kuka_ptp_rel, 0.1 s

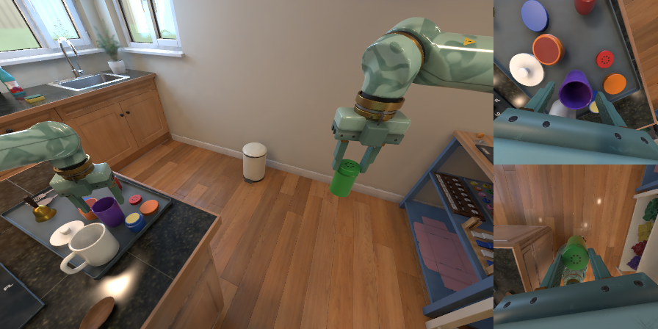R joints 134 59 -114 114 -106 112 -146, 408 -293 249, -1 0 -100, -35 -94 1, 45. L joints 105 46 -113 79 127 -90 68, 544 333 85, -1 0 -100, 20 -98 0, 77. Torso joints 370. Base. Head -10 39. Camera 140 -15 504, 76 -13 -63, -17 -98 0

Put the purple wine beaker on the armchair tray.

R: GRIP(35.6)
L: PTP_REL {A1 -0.71, A2 -0.04, A3 0.04, A4 -0.16, A5 -0.61, A6 0.70, A7 -0.29}
